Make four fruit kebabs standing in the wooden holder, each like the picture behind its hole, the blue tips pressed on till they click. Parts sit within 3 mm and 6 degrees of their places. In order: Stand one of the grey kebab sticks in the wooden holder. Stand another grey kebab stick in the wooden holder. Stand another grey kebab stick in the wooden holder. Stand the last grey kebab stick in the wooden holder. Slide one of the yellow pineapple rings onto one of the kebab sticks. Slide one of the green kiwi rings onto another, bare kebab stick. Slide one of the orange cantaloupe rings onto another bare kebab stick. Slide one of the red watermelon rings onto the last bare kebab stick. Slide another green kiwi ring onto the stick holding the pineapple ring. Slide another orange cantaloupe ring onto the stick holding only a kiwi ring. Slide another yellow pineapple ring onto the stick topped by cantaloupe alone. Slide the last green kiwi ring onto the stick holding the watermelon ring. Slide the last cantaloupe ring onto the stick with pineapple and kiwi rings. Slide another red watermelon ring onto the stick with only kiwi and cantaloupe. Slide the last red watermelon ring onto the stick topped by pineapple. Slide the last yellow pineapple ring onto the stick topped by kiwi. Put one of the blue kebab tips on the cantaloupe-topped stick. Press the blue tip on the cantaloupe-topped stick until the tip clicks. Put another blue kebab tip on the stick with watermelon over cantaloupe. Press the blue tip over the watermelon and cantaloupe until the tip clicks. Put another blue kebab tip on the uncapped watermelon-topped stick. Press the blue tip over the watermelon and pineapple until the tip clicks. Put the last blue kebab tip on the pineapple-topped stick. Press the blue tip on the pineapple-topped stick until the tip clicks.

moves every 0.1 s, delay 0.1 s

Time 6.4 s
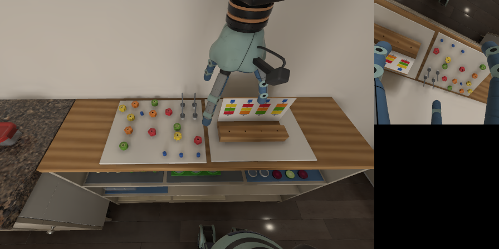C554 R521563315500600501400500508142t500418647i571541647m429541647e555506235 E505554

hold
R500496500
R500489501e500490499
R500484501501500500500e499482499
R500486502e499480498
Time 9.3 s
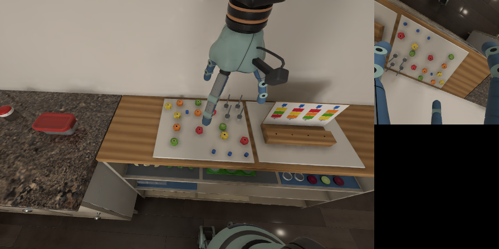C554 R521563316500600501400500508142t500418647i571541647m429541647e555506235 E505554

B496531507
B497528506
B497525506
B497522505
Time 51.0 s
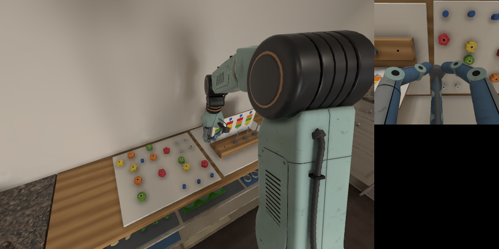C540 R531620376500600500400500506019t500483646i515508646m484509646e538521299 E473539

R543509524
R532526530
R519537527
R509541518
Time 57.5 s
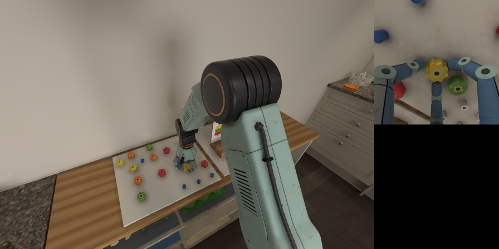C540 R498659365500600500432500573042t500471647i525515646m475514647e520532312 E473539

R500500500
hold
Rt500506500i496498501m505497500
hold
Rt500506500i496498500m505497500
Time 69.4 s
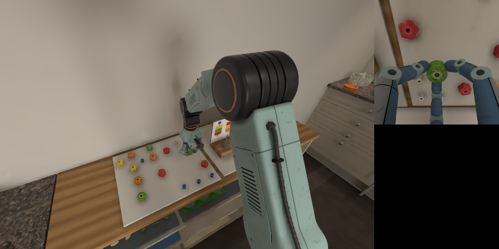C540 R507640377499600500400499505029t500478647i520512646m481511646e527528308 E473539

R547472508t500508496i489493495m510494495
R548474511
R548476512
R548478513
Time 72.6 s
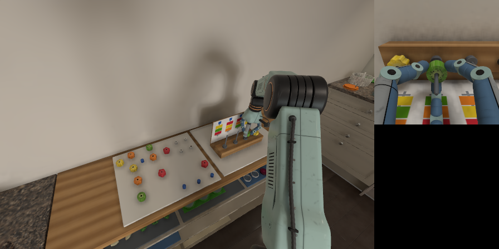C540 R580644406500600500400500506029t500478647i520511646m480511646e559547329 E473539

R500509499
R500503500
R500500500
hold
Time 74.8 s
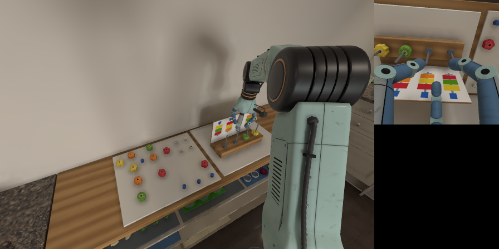C540 R557617389500600500400500498042t500471647i525515647m475514646e545525306 E473539

R452511480500496500500
R452512482500496501500
R453512485499496501500
R451514487499496500500
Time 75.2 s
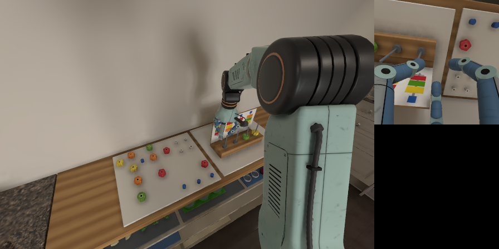C540 R536622380500600500400500492042t500471647i525515647m475514646e538523302 E473539

R451514490500496500500
R450514491500495501500
R450515493500495501500
R450516495500496501500
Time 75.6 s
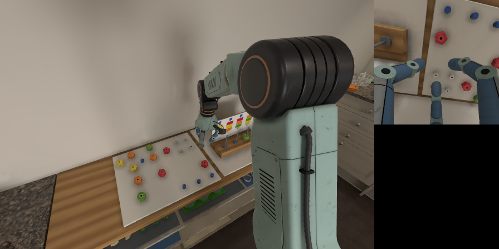C540 R514628376501600500401501485042t500471647i525515647m475514646e530524303 E473539

R450515497500496501500
R450515498500496500500
R450516500500496500500
R450516502500496501500
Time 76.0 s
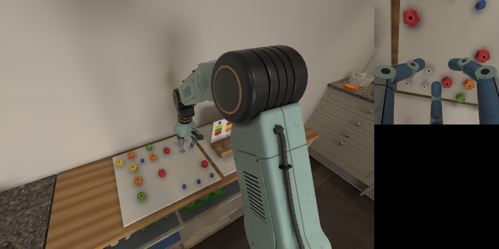C540 R492635375501600500402501479042t500471647i525515647m475514646e520529307 E473539

R451516504500497501500
R451517506500497501500
R452517507500497501500
R456516508500497501500
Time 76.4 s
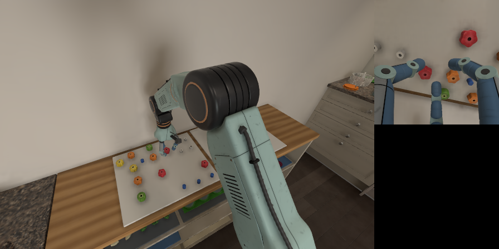C540 R470642377501600499403500474042t500471647i525515647m475514646e508539314 E473539

R464515508
R476512506501498501500
R487509504
R495504502
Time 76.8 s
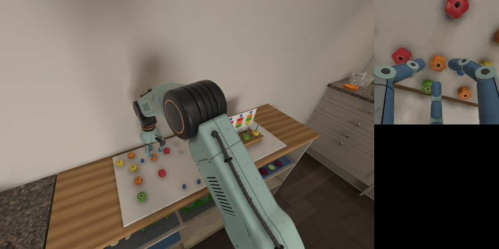C540 R457648380500600500404500471042t500471647i525515647m475514646e502547317 E473539

hold
hold
R500500500
R499501500
R499507501
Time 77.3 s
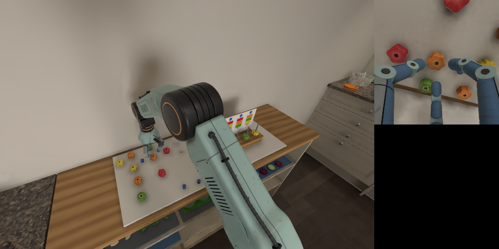C540 R456649380500600500404500471042t500471647i525515647m475514646e501547318 E473539

R498513502
R499518502
R500520500
R500517500
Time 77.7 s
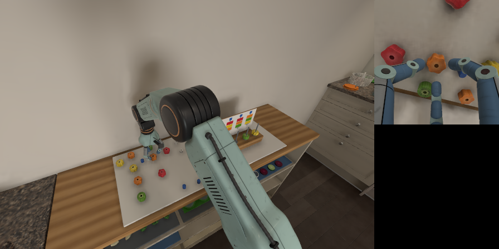C540 R455655381500600500404500471042t500471647i525515647m475514646e500551320 E473539

R500511500
R500506500
hold
hold
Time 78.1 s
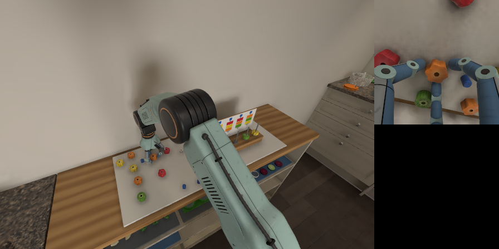C540 R455659381500600500404500471042t500471647i525515647m475514646e499552321 E473539

hold
Rt500505500i496497500m504499501
hold
Rt500505500i496497500m504498500
Rt500505500i495497500m505497500
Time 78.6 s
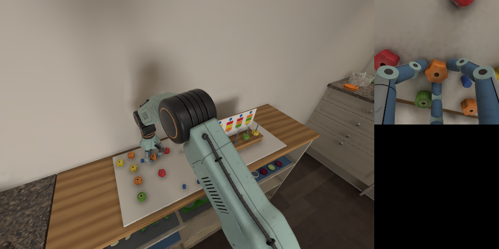C540 R455659381500600500404500471034t500475647i522513647m478513647e499552321 E473539

Rt500505500i495497500m505497500
Rt500500499i500500499m505497500
Rt500503499i496497498m504498498
Rt500507497i491495496m507496496
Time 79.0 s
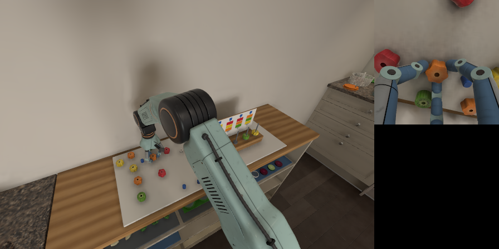C540 R455659381500600500404500471031t500476647i521512647m481511647e499552321 E473539

Ri490495496m507496496
hold
R501496500
R501489500i492495497
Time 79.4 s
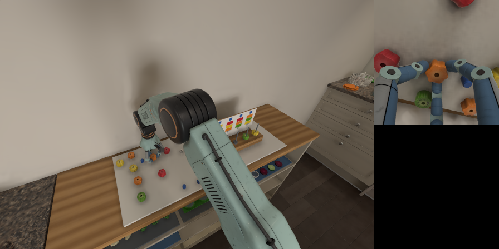C540 R455659381500600500404500471029t500478647i520512646m481511646e499552320 E473539

R509479499500502500500
R521469498500503500500
R532464498500503500500
R540466498499503500500
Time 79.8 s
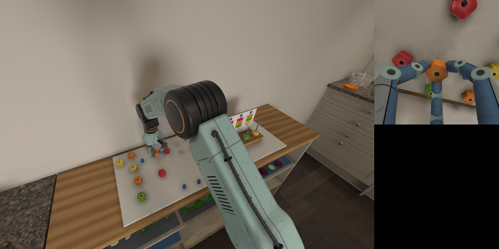C540 R463647380499600501403500474028t500478647i520513647m482511646e506543316 E473539

R543471499499504499500t500508497i492492496m506496497
R544475500500504499500t500509497i491491495m507495497
R546477501500504500500t500509496i490490494m508495496
R547479502499505500500
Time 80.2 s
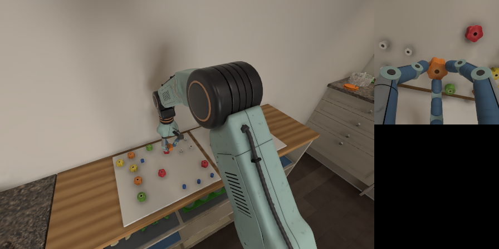C540 R483635380499600500402499480028t500478647i520512646m483510646e517532311 E473539

R547480503499505499500i490491495
R547480504500504499500
R547482505500504499500
R549482506500505499500
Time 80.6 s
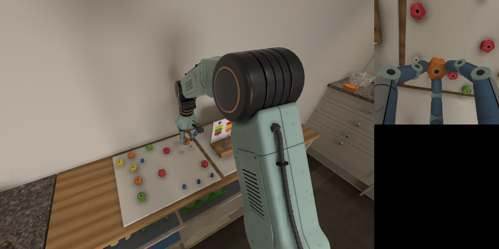C540 R504626381500600500401500487028t500477646i520512646m483510645e527527307 E473539

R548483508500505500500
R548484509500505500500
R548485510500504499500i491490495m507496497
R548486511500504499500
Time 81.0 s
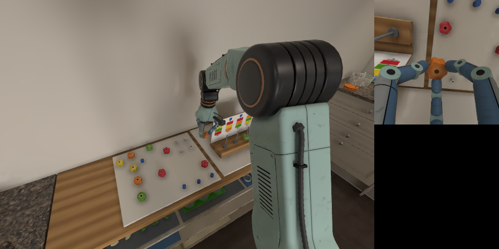C540 R525619385499600500400499494028t500477646i520512646m483510645e535525305 E473539

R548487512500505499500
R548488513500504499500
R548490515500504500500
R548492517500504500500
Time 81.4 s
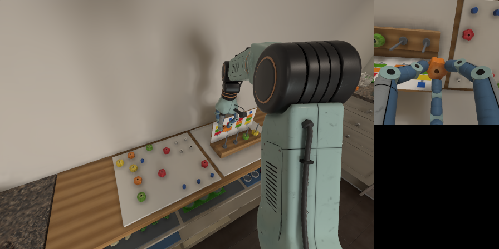C540 R546614391499600500400499501028t500477646i520511646m483510645e542526308 E473539

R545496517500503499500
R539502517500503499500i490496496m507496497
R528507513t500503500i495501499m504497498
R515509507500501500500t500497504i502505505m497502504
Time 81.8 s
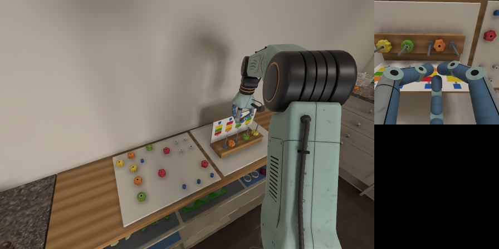C540 R563614397500600500400500505007t500487643i510504642m490505642e549531315 E473539

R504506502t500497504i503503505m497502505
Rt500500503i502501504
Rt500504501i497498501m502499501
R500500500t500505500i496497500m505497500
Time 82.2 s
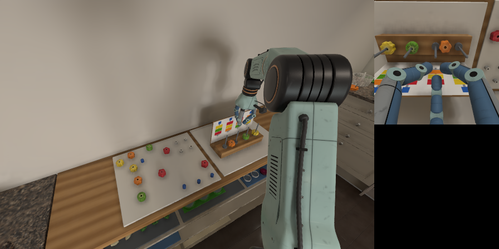C540 R564616398500600500400500505012t500486647i512507647m487507647e550532316 E473539

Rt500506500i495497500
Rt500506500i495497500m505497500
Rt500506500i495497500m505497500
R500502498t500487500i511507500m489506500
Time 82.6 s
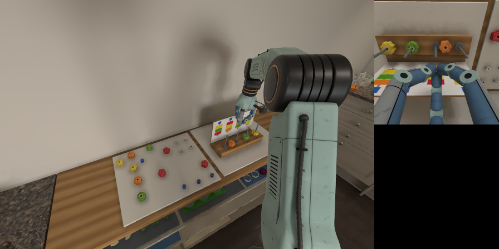C540 R564616398500600500400500505001t500492647i507504647m492505647e550532315 E473539

R500507493500501500500t500480499i518511499m482510499
R497518489500503500500t500480499m483510499
R492532487500505500500
R488539491500506500500t500496500
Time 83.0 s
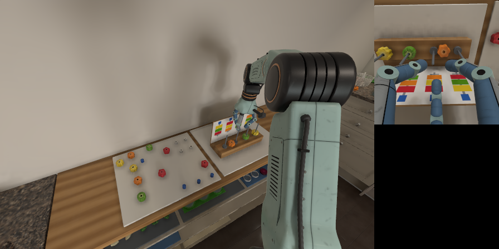C540 R563624394500600500400500509040t500471647i524514647m476514646e549531314 E473539

R488537498500506500500
R491529502500504500500
R495520502500502500500
R498511501
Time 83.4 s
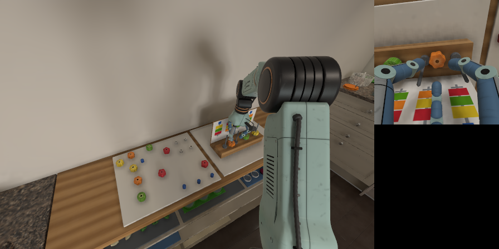C540 R559637394500600500401500516043t500470647i525515647m475515647e548534318 E473539

hold
hold
R500500500
hold
R500505500
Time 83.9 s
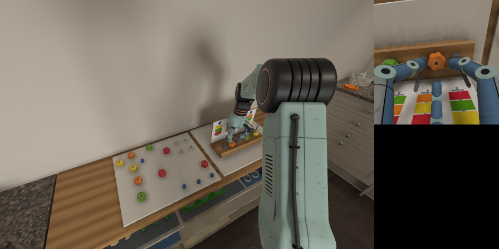C540 R559638394500600500401500516043t500470647i525515647m475515647e548534319 E473539

R500514500500501499500
R500519500
R500519500500500500500
R500514500
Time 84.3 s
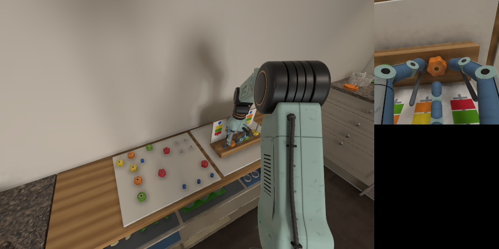C540 R559645394500600500401500516043t500470647i525515647m475515647e548537321 E473539

R500507500
hold
hold
hold
R500502500
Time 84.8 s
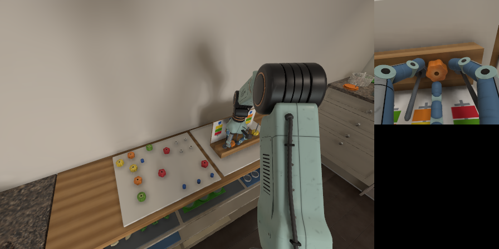C540 R559647394500600500401500516043t500470647i525515647m475515647e548537322 E473539

R500505500
R500505500
hold
hold
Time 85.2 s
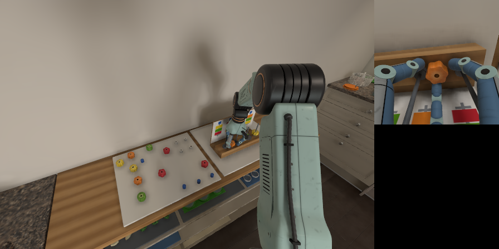C540 R559648394500600500401500516043t500470647i525515647m475515647e548538323 E473539

R500501500
R500502501
hold
hold
hold
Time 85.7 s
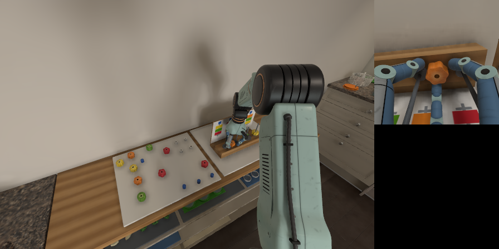C540 R559649394500600500401500516043t500470647i525515647m475515647e548538323 E473539

Rt500506500i496497500m504498500
hold
Rt500506500i496497500m504498500
Rt500506500i495497500m504497500
Rt500505500i495498500m504497500
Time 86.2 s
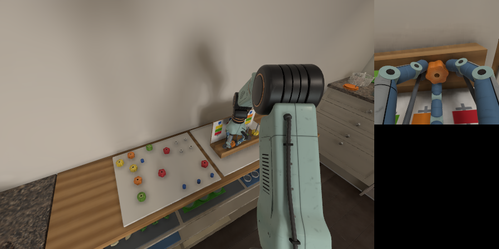C540 R559649394500600500401500516033t500477647i521512647m478513647e548538323 E473539

Rt500501499i498499499m501499499
Rt500504498i495497497m506497497
Rt500508496i491494495m510495495
Rt500509496i489493495m512494495
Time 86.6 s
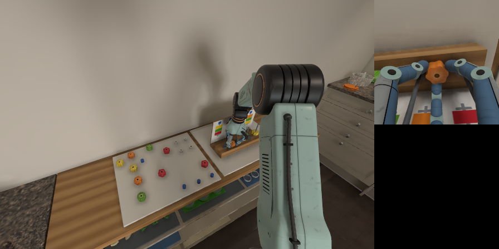C540 R559649394500600500401500516029t500478647i520511646m479512646e548538323 E473539

hold
R500496500m510494496
R500490500
R500478500
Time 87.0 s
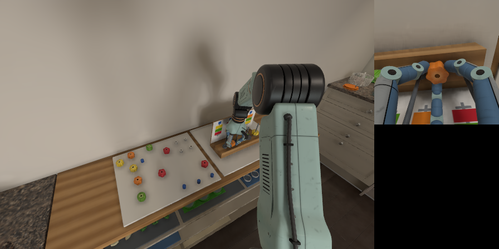C540 R559647394500600500401500516028t500479646i519511646m480512646e548537322 E473539

R500463500
R500453500500499500500
R501451501500497500500
R506456504500495500500
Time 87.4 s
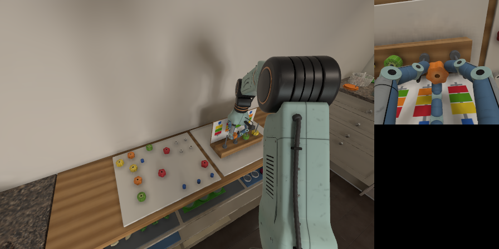C540 R559628394500600500401500514028t500479646i519511646m480512646e547531316 E473539

R512464509500493500500
R514475510500494500500
R511486508500496500500
R507494504
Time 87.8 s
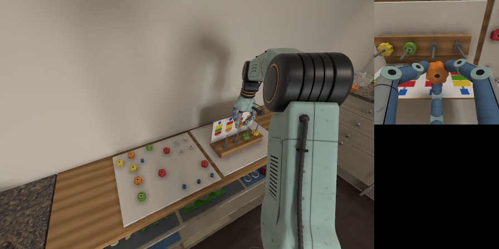C540 R563617397500600500400500507028t500479646i519511646m480512646e549531315 E473539

hold
hold
hold
R500509500
R501518500
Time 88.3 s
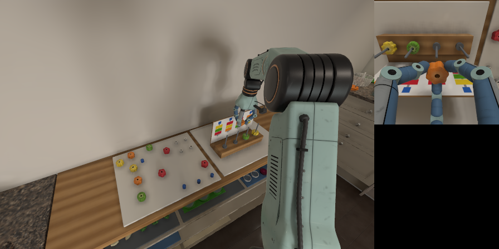C540 R565616398500600500400500506028t500479646i519511646m480512646e550531315 E473539

R501522500
R500521500
R500520499
R500518499
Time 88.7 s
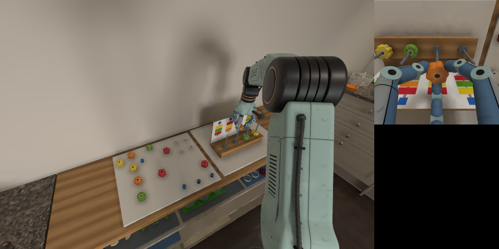C540 R565626398500600500400500506028t500479646i519511646m480512646e550534318 E473539

R500517500
R500521500
R500530500
R500536500
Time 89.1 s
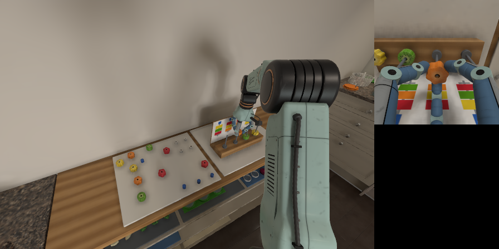C540 R565635398500600500400500506028t500479646i519511646m480512646e550536321 E473539

R500530500
R500519500
R500509499
R500503499
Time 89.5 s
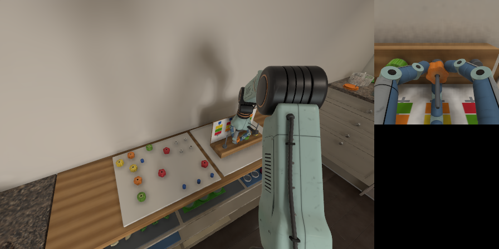C540 R565645398500600500400500506028t500479646i519511646m480512646e551539324 E473539

R500500500
hold
Rt500506498i492496497m507495497
R500499500t500502499i497499499m503498499
Rt500499500i501500500m499501500
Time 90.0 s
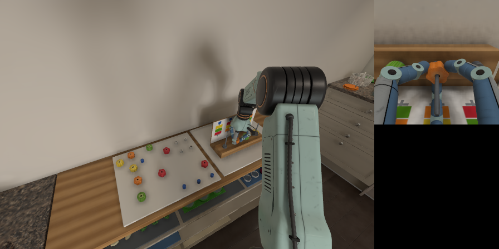C540 R565646398500600500400500506029t500479646i519511646m480512646e551540324 E473539

R500499500t500497500i503501500m497502500
R500498500t500495500i504502500m496503500
R500493500t500493500i505503500m495503500
R500485500t500495500m498501500
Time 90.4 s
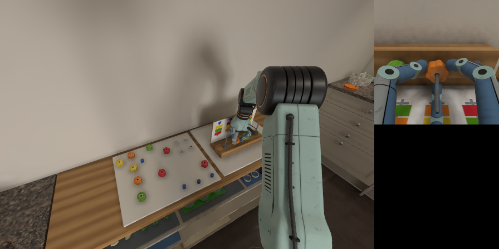C540 R565645398500600501400500506039t500473646i524513646m476514646e551539323 E473539

R500471500i502501500m499500500
R499457500
R495451498
R490455494
